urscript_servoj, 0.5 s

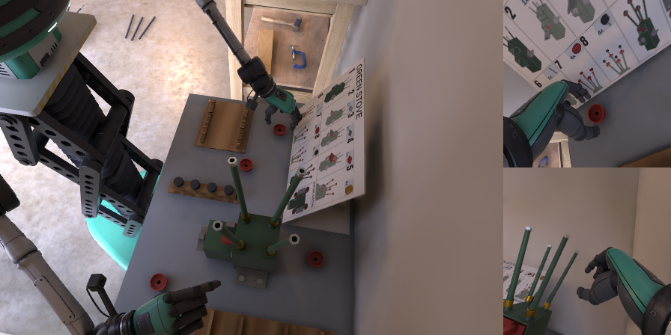R joints -4 12 32 67 130 -75 -103, 430 -360 272, 75 58 -30, 38 -2 92, 20, tips 15 23 124, 15 71 125, 7 43 74, -10 40 66, -21 39 60. L joints 40 30 -80 58 16 -29 67, 512 205 46, -1 0 -100, -100 1 1, 60, tips 15 -9 125, 24 -84 126, 6 -84 126, -10 -40 66, -22 -39 59. Torso joints 446. Base. Camera 511 -445 883, -7 49 -87, 99 17 2
servoj([-0.0686, 0.2122, 0.5667, 1.1634, 2.2651, -1.3031, -1.7918]) # right
rq_move(203) # right
set_thumb([0.015, 0.023, 0.124]) # right
set_index([0.015, 0.071, 0.125]) # right
set_middle([0.007, 0.043, 0.074]) # right
set_ring([-0.010, 0.040, 0.066]) # right
set_little([-0.021, 0.039, 0.060]) # right
servoj([0.6896, 0.5277, -1.4047, 1.0059, 0.2854, -0.5031, 1.1655]) # left
rq_move(95) # left
set_thumb([0.015, -0.009, 0.125]) # left
set_index([0.024, -0.084, 0.126]) # left
set_middle([0.006, -0.084, 0.126]) # left
set_ring([-0.010, -0.040, 0.066]) # left
set_little([-0.022, -0.039, 0.059]) # left
set_torso([0.446])
set_base([0.000, 0.000, 0.0000])

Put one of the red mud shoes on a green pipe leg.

rq_move(202) # right
set_middle([0.006, 0.044, 0.074]) # right
servoj([0.6852, 0.5065, -1.4033, 0.9701, 0.2804, -0.4880, 1.1647]) # left
rq_move(96) # left
set_thumb([0.015, -0.010, 0.124]) # left
set_index([0.024, -0.085, 0.126]) # left
set_ring([-0.010, -0.040, 0.065]) # left
set_little([-0.021, -0.039, 0.059]) # left
